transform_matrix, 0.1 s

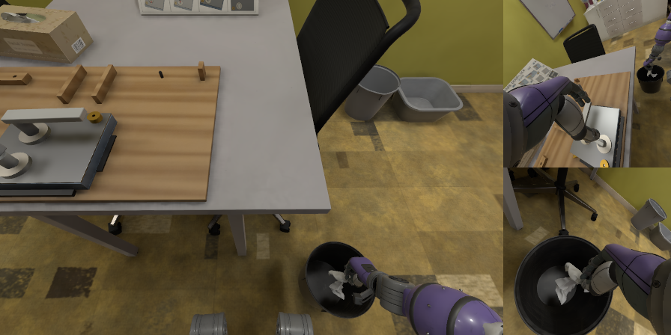R 272 -325 312, -25 0 -97, 97 0 -25, 0, tips 16 45 122, 23 56 125, 5 52 123, -10 43 56. L 388 388 964, 0 0 -100, -65 76 0, 59, tips 15 -10 125, 24 -84 125, 7 -84 125, -10 -40 66. Base. Head 0 58. Camera 198 0 1126, 53 0 -85, 0 -100 0
right matrix: 0.001 0.968 -0.252 0.272 1.000 -0.001 0.000 -0.325 -0.001 -0.252 -0.968 0.312; gripper: 0.000; thumb: 0.016 0.045 0.122; index: 0.023 0.056 0.125; middle: 0.005 0.052 0.123; ring: -0.010 0.043 0.056
left matrix: -0.764 -0.645 -0.003 0.388 -0.645 0.764 -0.003 0.388 0.004 -0.001 -1.000 0.964; gripper: 0.059; thumb: 0.015 -0.010 0.125; index: 0.024 -0.084 0.125; middle: 0.007 -0.084 0.125; ring: -0.010 -0.040 0.066
base: 0.000 0.000 0.000
head: -0.002 1.014

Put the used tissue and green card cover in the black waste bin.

right matrix: 0.001 0.966 -0.257 0.268 1.000 0.000 0.002 -0.325 0.002 -0.257 -0.966 0.301; thumb: 0.017 0.058 0.116; index: 0.021 0.046 0.121; middle: 0.006 0.048 0.121
left thumb: 0.015 -0.009 0.124; ring: -0.010 -0.040 0.067
head: -0.003 1.013
